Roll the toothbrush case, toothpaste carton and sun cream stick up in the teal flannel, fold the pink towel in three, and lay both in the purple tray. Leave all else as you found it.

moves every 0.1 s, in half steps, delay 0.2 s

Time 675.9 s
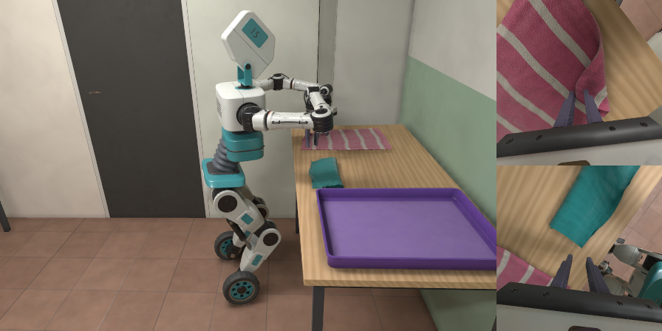C525 R573680684500600500405500469034e571621609 L606699771500600500425500567012e539625805

L491504508499500503494
L492504507
hold
L495504503500500500500
hold
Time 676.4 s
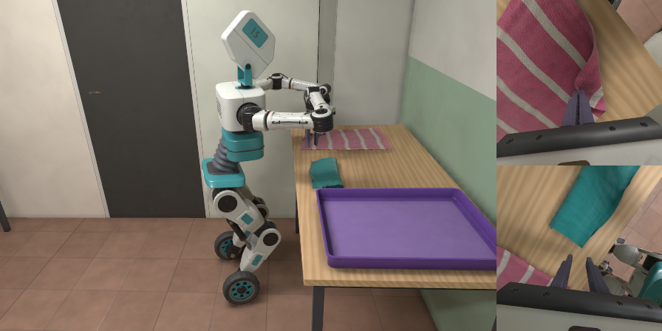C525 R573680684500600500405500469034e571621609 L604699773500600500426500567004e537625807

hold
hold
L486490512
L475478524
L462470534
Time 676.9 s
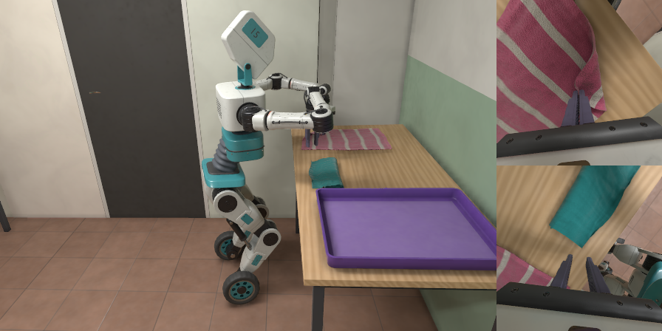C525 R573680684500600500405500469034e571621609 L603698774500600500426500567003e536624808

L452472542
L446484547
L446498547
L452508542
L458516536
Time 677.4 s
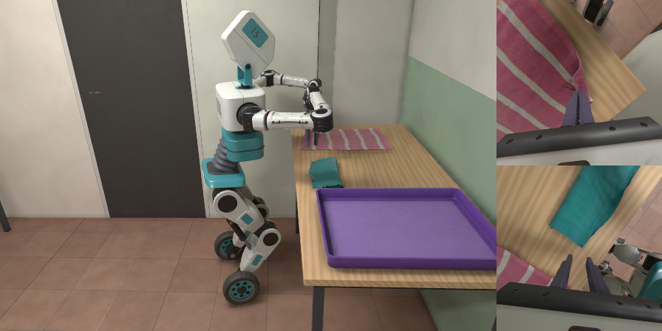C525 R573680684500600500405500469034e571621609 L590693785501600500426501567003e523622821

L464520530
L473518525
L485510513
hold
hold
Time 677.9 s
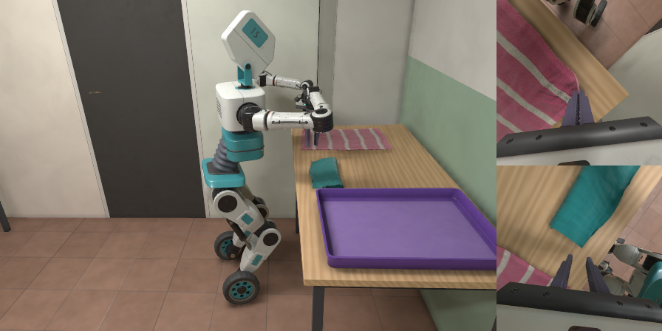C525 R573680684500600500405500469034e571621609 L582697793500600500426500567003e515624827

hold
hold
R498504520500506500500 L498500504500500500533
R496510544500514500500 L493500508
R493514571500520500500 L488502511
R491518588500526500500 L486500512
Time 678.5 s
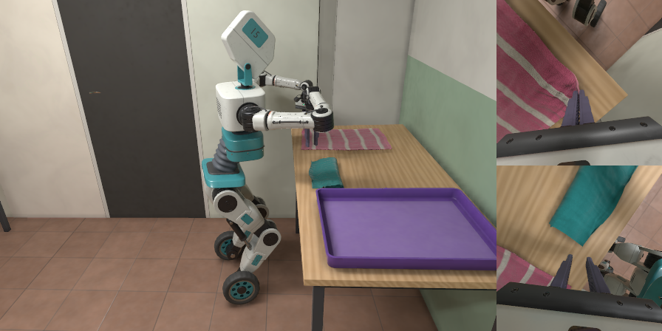C525 R573681689500600500404500474034e573621614 L581697793500600500426500567003e514624827

R489520597500528500500 L485500513
R489520597502530499500 L485498513e482490508
R488520595502530499500 L480488517e480490509
R490520591502528499500 L477472520
R494514573502520499500 L479454519500496500500
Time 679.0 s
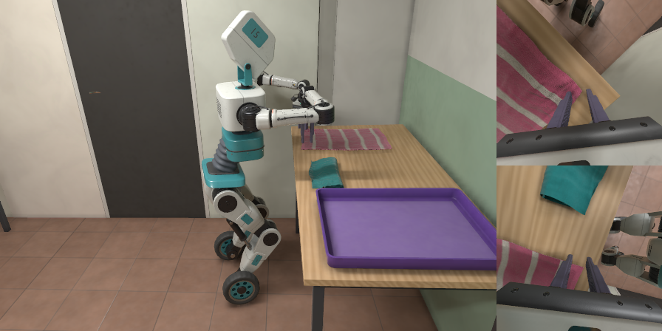C525 R570686714500600500400500500034e578622640 L577696797500600500426500567036e509623830

R495510551502514499500 L484442512500490500497
R498506524502508499500 L494460497501480502500
R500502507 L503490485501470502500
L510504481500466500500
L510506481500466500500
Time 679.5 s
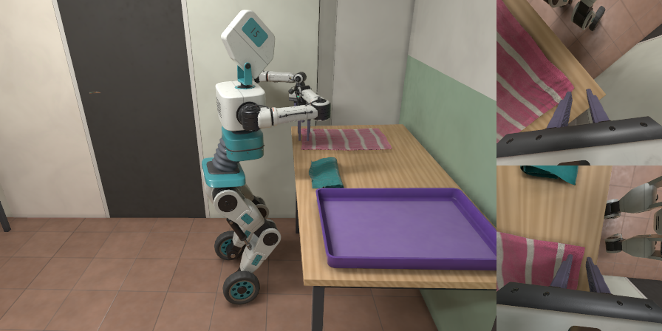C525 R569688726500600500401500513034e577623652 L573686799500600500417500555033e506620831

L510504481500466500500
L510504481500468500500
L509504479500468500500e512492493
L510506481500470500500
L507502484500476500500
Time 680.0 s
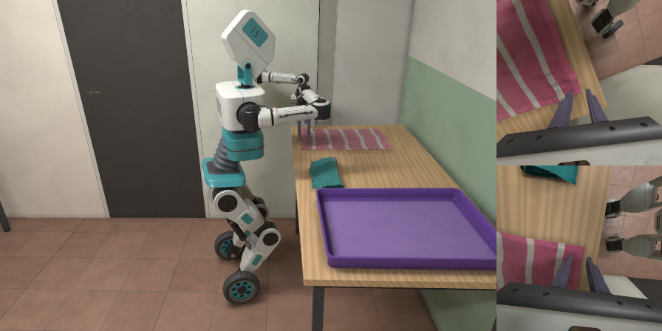C525 R569688726500600500401500512034e577624651 L576688793500600500403500526033e510620829

L505502488499482498500
hold
hold
hold
R496518500500502500500 L498518501
